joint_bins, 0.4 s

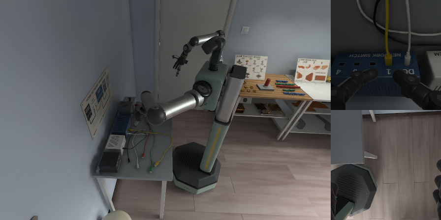R joints -9 119 33 141 -64 21 -134, 411 -275 310, 30 13 -95, 43 -91 1, 126, tips 0 -75 145, 23 74 147, 0 74 147, -23 74 147. L joints 106 71 -118 128 -66 -28 68, 491 354 111, 43 10 -90, -26 97 -1, 19, tips 0 18 144, 23 -89 139, 0 -18 146, -23 -91 138. Torso joints 675. Base. Camera -70 1124 1016, 29 -72 -63, -91 -41 5

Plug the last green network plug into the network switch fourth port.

128 128 128 128 128 128 128 255 128 128 128 128 128 128 128 128 128 128 128 128 138 129 136 144 108 136 148 45 128 129 128 128 123 124 128 128 128 128 123 124 128 128 128 128
